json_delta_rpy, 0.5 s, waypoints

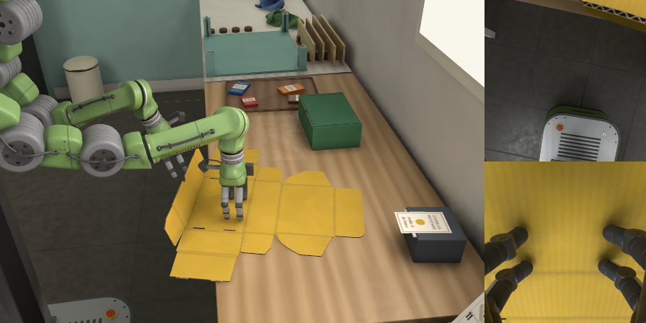R 604 -107 878, 1 0 -100, 26 97 0, 66, tips 18 -41 146, 18 42 147, -18 41 147, -18 -41 147. L 455 140 888, 37 7 -93, 13 -99 -2, 126, tips 19 100 127, 18 -102 129, -18 -102 129, -18 101 129. Base. Camera 502 -1164 1711, 10 83 -55, 99 -14 -3

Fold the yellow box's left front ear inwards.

{"right": {"position": {"x": -3.1, "y": -0.8, "z": -14.4}, "rotation": {"roll": 0.0, "pitch": 0.8, "yaw": 0.0}, "grip": 0.51, "thumb": {"thumb_x": -0.1, "thumb_y": -0.5, "thumb_z": 0.2}, "index": {"index_x": 0.0, "index_y": -2.1, "index_z": 0.9}, "middle": {"middle_x": 0.0, "middle_y": 0.4, "middle_z": 0.0}, "ring": {"ring_x": 0.0, "ring_y": 4.7, "ring_z": 1.5}}, "left": {"position": {"x": 46.7, "y": 54.9, "z": -4.9}, "rotation": {"roll": 5.4, "pitch": 3.7, "yaw": -13.1}, "thumb": {"thumb_x": -0.2, "thumb_y": 1.2, "thumb_z": -0.4}, "index": {"index_x": 0.0, "index_y": 0.0, "index_z": -0.3}, "middle": {"middle_x": 0.0, "middle_y": 0.0, "middle_z": -0.4}, "ring": {"ring_x": 0.0, "ring_y": 1.0, "ring_z": -1.0}}, "base": {"forward": 0.0, "left": -0.1, "turn_left": 0.0}}
